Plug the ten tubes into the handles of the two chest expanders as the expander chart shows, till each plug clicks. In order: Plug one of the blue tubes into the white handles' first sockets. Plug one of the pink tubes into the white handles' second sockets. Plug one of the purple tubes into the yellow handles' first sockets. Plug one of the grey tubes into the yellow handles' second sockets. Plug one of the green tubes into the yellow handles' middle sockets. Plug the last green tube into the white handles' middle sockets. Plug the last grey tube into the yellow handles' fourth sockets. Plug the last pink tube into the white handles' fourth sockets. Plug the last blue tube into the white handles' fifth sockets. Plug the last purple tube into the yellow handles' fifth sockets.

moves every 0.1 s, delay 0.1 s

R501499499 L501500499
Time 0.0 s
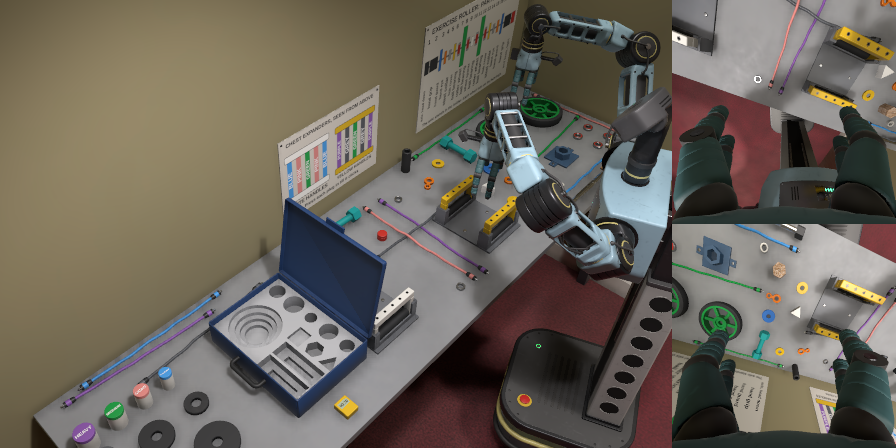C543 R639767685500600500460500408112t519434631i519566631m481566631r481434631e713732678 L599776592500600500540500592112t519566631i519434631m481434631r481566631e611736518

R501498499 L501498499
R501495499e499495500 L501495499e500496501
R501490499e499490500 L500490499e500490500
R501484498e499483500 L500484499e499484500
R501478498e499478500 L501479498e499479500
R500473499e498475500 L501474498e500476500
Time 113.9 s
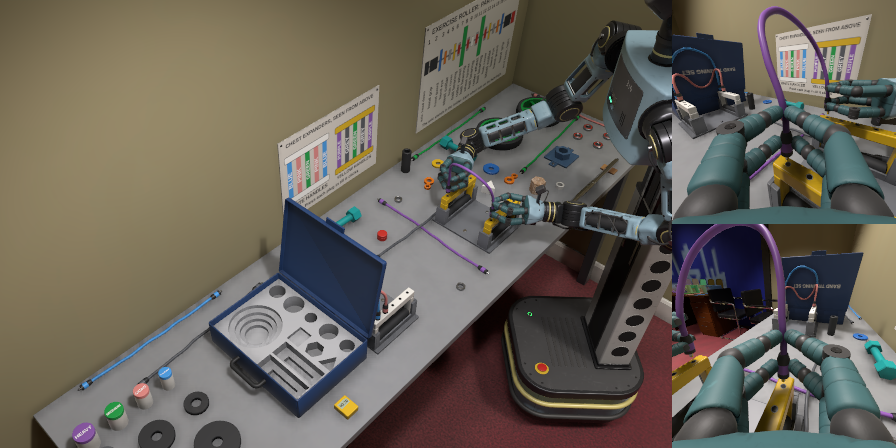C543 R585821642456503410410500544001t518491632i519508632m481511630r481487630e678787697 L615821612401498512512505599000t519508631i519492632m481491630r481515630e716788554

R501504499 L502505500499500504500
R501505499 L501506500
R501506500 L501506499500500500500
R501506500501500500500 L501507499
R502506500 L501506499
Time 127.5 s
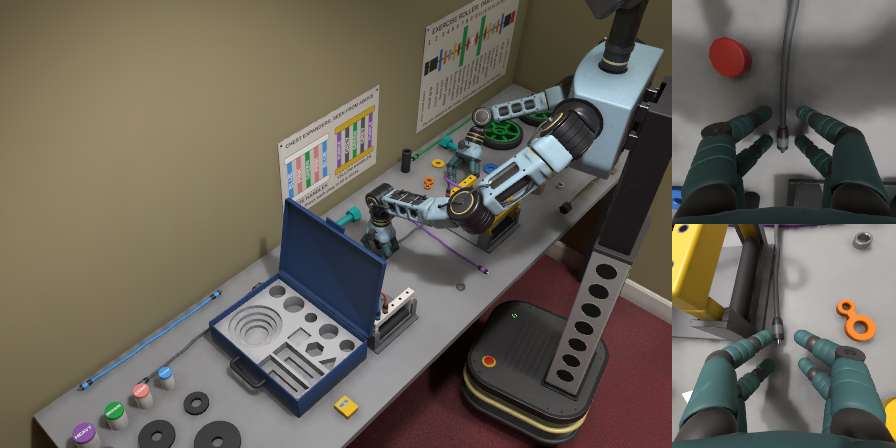C543 R601853681467577445422511562020t518482631i519518631m481525633r481482631e689780703 L532855600503600504574500433024t519520631i519480631m481479631r481520631e581768550

R502499500t500506500i500495500m500497500r500505500
R502497500m500490498
R501494500500502499500t500506500m500487497r500505500
R500490500500505497500t500506500i500495500m500488498r500506500
R499489500501509495500t500506500i500495500m500492499r500505500
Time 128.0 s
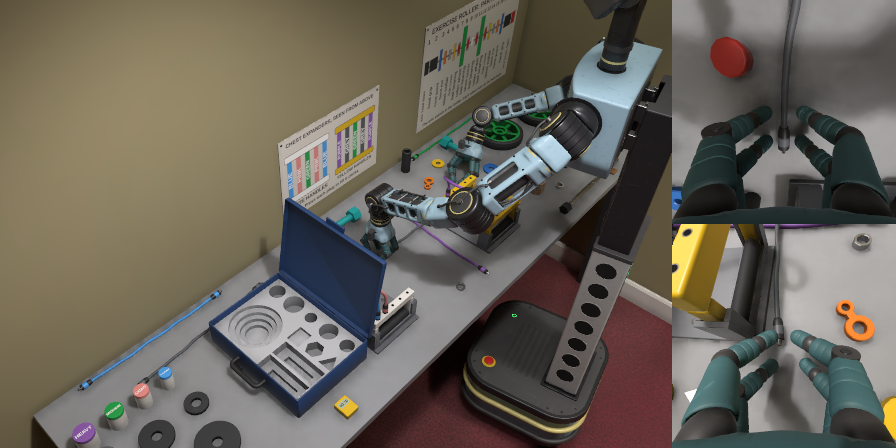C543 R601852681467577445422511562012t518487631i519514631m481526633r481486631e690780704 L531855600503600503574500433024t519520631i519480631m481479631r481520631e581768550

R498492501501513493500t500506500m500494500r500506500
R497495501502516492500t500505500i500495500m500494500r500506500
R497498502502518491500i500495500m500494500r500505500
R496498502502519491500i500495500m500494500
R496498502502520491500m500494500
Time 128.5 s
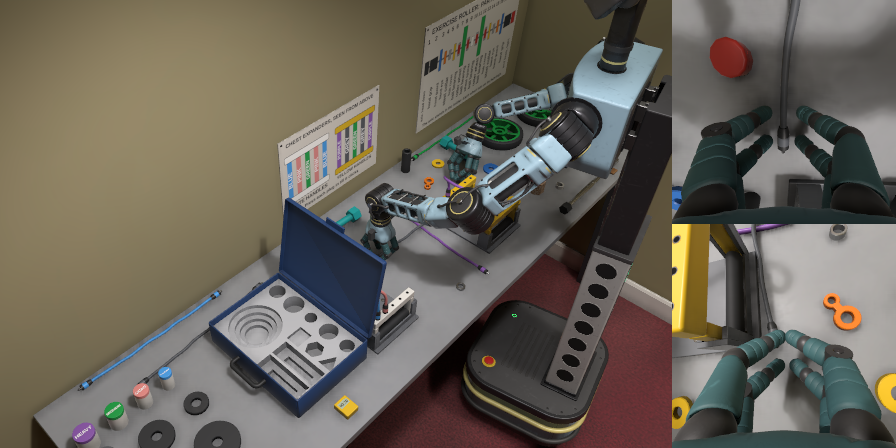C543 R600849682466581452436517575000t518495632i519509631m481514631r481493631e692779705 L531855600503600503574500433024t519520631i519480631m481479631r481520631e581768550

R496497501502519491500m500494499
R496498501503519491500t500502499i500497499m500496499
R496498502503519491500t500504498i500494498m500496498r500505498
R496498502503519490500
R496497501502520490500i500494497m500496498
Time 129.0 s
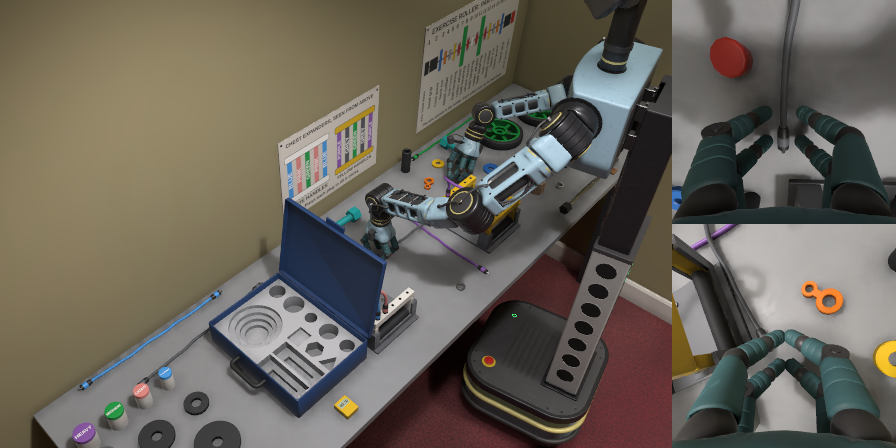C543 R598848683466588467466521592000t518495632i519507632m481508631r481495632e691779704 L531855600503600503574500433024t519520631i519480631m481479631r481520631e581768550

R496498501502520490500t500504498i500494497
R498499499502519491500r500505498
R500500497503519491500i500493497m500495498e490502494
R502500495503519491500r500506497
R503500494503519491500i500494497r500505497
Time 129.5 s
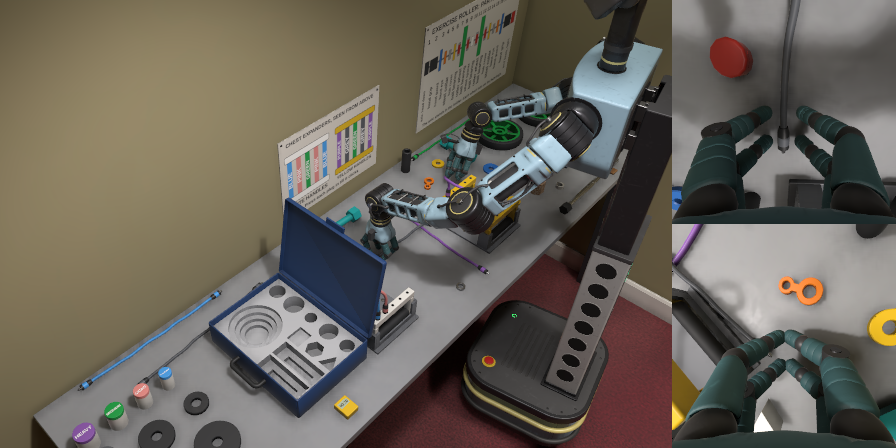C543 R597848684471593478495521598000t518495631i519507632m481508631r481496631e687781701 L531855600503600503574500433024t519520631i519480631m481479631r481520631e581768550

R504501494502519490500
R504501494502519490500
R504501494502519490500t500503498
R504501494503519490500m500496498
R504501493503519490500i500495498
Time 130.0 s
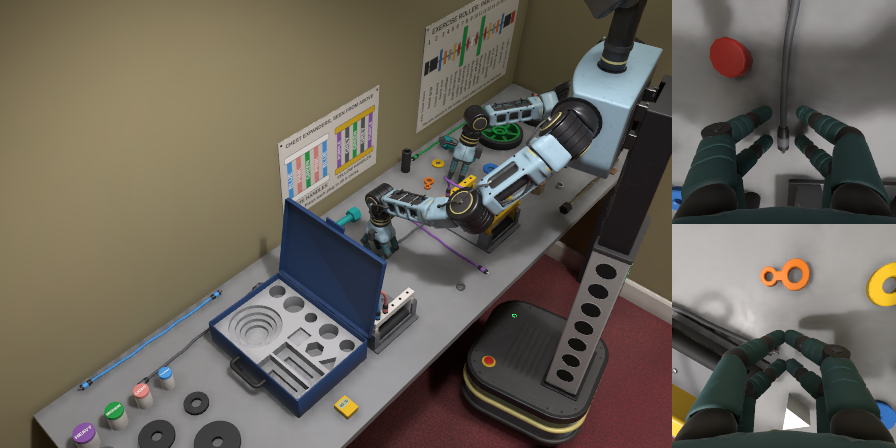C543 R598848681481598490529515594000t518495631i519507631m481508631r481496631e684783697 L531855600503600503574500433024t519520631i519480631m481479631r481520631e581768550

R504501494503519491500
R504501494502519491500r500504498
R503501494502518491500
R503501495502517491500t500503499
R503500496502513493500
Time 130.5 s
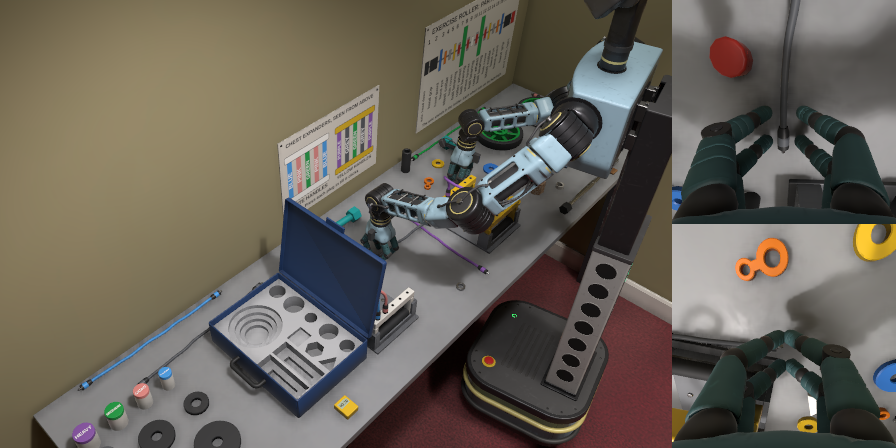C543 R600849679493600497554507584000t518494631i519507631m481509631r481496631e678785691 L531855600503600503574500433024t519520631i519480631m481479631r481520631e581768550

R502500497501509496500
Rt500503498
Ri500496498
Rt500502499
Rt500502499
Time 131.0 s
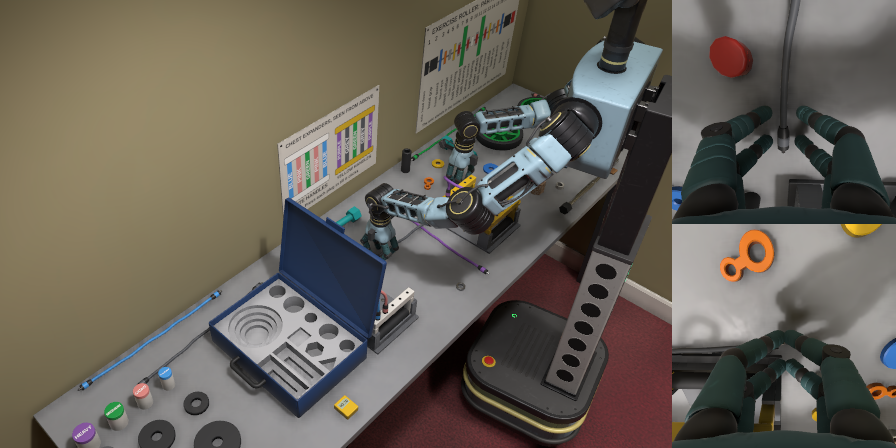C543 R600849678500600499567500574000t518494631i519507631m481508631r481496631e676785688 L531855600503600503574500433024t519520631i519480631m481479631r481520631e581768550

Rr500504498
hold
Rm500497498
R502500501
hold
R502500501
Ri500497498
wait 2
R500501497
R497502494501499500500
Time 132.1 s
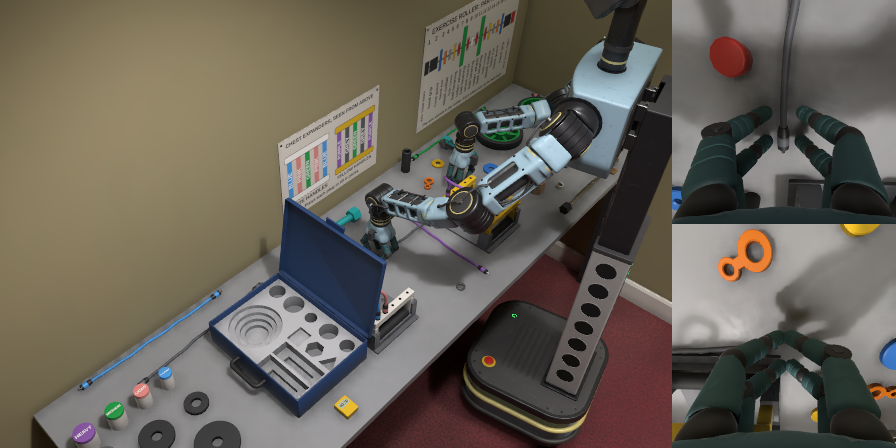C543 R600850678500600499567501574000t518494631i519507630m481509630r481496630e676785689 L531855600503600503574500433024t519520631i519480631m481479631r481520631e581768550

R495505491
R494508490501498500500
R496511493t500502499
R498511496
R499509499
